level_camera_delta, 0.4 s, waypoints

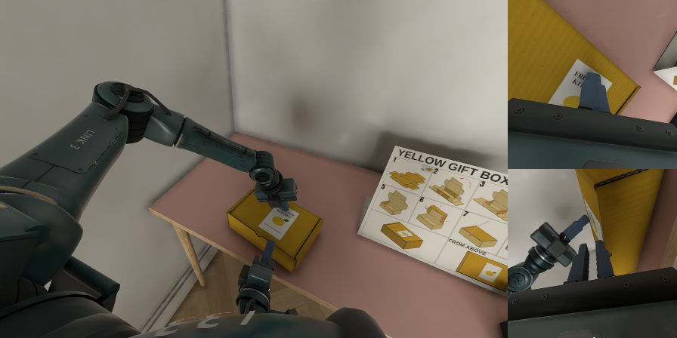R 41 509 274, 30 18 94, -11 98 -15, 12. L 98 517 416, 38 91 15, 91 -34 -23, 0. Base. Head 24 41. Camera 614, 0 66 76, 100 0 0

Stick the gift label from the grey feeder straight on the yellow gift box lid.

R500499500500500500500 L476503469500500500501
